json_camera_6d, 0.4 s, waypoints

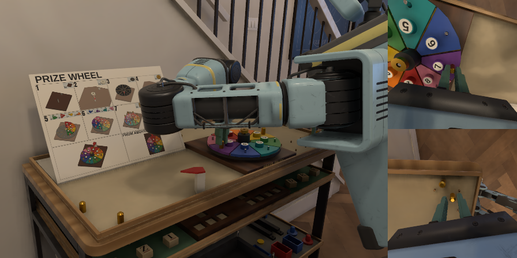R 466 15 1224, -2 95 30, 82 19 -55, 24. L 85 34 997, -2 95 30, -77 18 -62, 12. Base. Camera 408, 2 -95 -30
{"right": {"position": [0.466, 0.015, 1.224], "rotation": [0.578, -0.233, 0.782, 0.816, 0.191, -0.546], "gripper": 0.024}, "left": {"position": [0.085, 0.034, 0.997], "rotation": [0.643, 0.245, -0.726, -0.765, 0.176, -0.619], "gripper": 0.012}, "base": [0.000, 0.000, 0.000]}

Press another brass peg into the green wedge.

{"right": {"position": [0.466, 0.016, 1.224], "rotation": [0.573, -0.231, 0.786, 0.819, 0.188, -0.542], "gripper": 0.024}, "left": {"position": [0.085, 0.029, 0.996], "rotation": [0.638, 0.248, -0.729, -0.770, 0.177, -0.614], "gripper": 0.000}, "base": [0.000, 0.000, 0.000]}
